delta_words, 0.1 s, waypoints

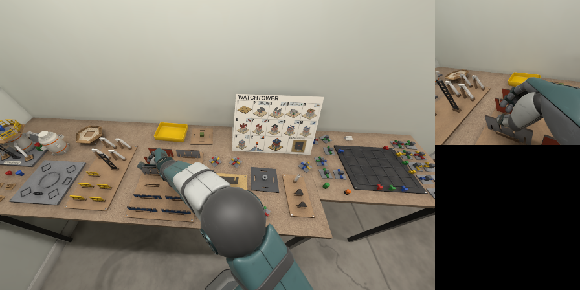R -300 631 421, -69 72 4, 6 0 100, 14, tips 15 32 124, 24 61 125, 6 61 125. Base. Head 52 50. Camera 732, 0 77 64, 100 0 0

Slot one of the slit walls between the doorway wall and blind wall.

R right 1 down 5 tipaway 0 close 1t500500499i500501500m500500500 E499500
